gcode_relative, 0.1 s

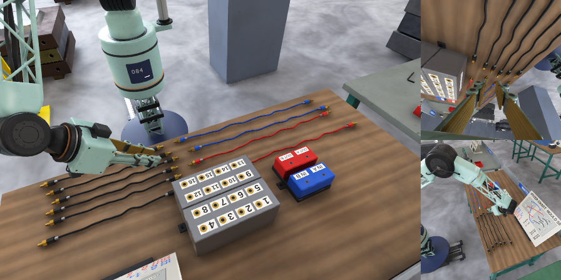R 834 -107 132, -16 66 -73, -97 -24 0, 30. Base. Camera 1355 -116 721, -63 26 -73, 41 91 -3

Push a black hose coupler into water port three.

G91 G1 X2.4 Y-2.4 Z-4.6 A2.0 B0.5 C-2.3 S29.6
